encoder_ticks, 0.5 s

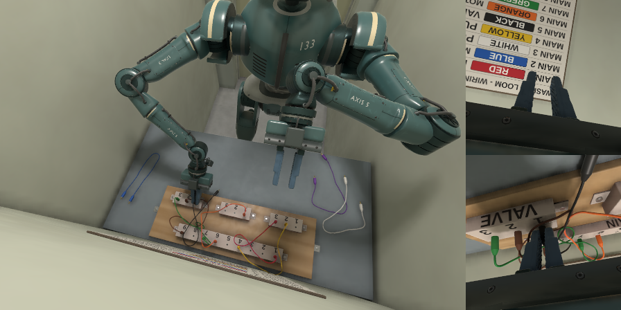R joints 82 47 -123 107 18 -51 101, 514 -226 57, 67 0 -74, 0 100 0, 7. L joints 96 24 -69 114 47 -104 76, 507 59 451, 83 0 -56, 0 100 1, 22. Torso joints 454. Base. Camera 676 18 906, -41 -16 -90, -24 97 -6
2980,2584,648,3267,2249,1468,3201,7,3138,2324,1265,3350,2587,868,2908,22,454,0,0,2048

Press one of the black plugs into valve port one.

2980,2589,654,3275,2252,1463,3194,0,3139,2324,1266,3348,2589,868,2907,22,453,0,0,2048
